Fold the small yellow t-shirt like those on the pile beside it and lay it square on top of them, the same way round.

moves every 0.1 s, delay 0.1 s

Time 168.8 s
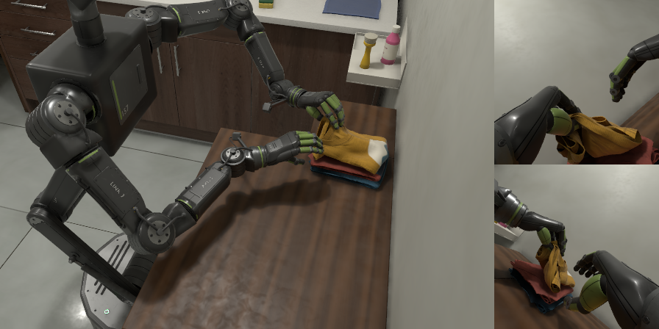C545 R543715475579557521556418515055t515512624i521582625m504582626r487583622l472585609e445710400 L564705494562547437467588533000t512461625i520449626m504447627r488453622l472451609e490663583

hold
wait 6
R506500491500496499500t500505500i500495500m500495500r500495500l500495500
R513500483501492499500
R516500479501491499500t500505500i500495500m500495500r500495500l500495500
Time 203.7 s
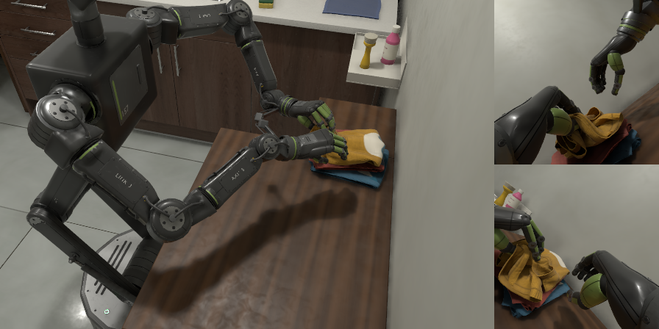C545 R556710468556581518577441524030t515525624i521570625m504569625r487570622l472572610e457697399 L559714495565547440466588532000t512461625i520449626m504447627r488453622l472451609e490667582

R492500509498504509500
R493502510498504510500
R493502509498504510500
R493502509498505509500
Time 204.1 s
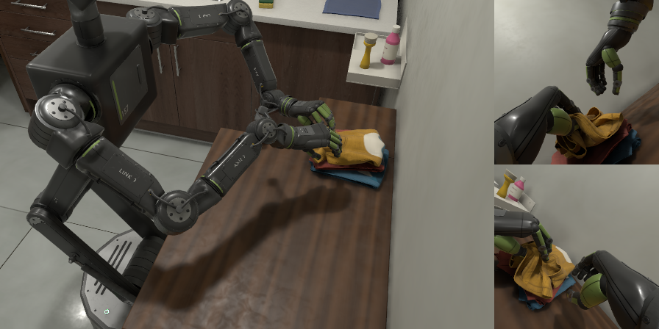C545 R553711472545589512586454520030t515525624i521570625m504569625r487570622l472572610e461694404 L559714495565547440466588532000t512461625i520449626m504447627r488453622l472451609e490667582

R493502509498505509500
R493502509498504509500
R493502509498504509500
R493502509498505509500
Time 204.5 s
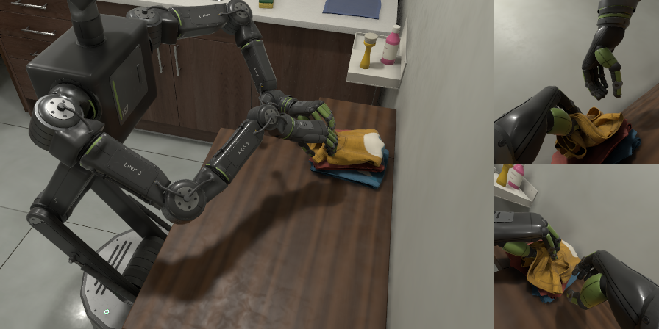C545 R550713476532594506593467515030t515525624i521570625m504569625r487570622l472572610e465692410 L559714495565547440466588532000t512461625i520449626m504447627r488453622l472451609e490667582

R493502510499505509500
R493502510499504510500
R493502508498504509500
R496500504
